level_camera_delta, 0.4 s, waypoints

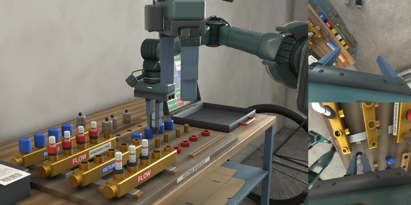R 0 341 1164, 0 100 0, -84 0 55, 15. L 33 118 607, 0 100 0, 20 0 -98, 110. Base. Camera 480, 0 24 97, 100 0 0

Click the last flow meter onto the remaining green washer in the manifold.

R504499417499500500497 L500500500
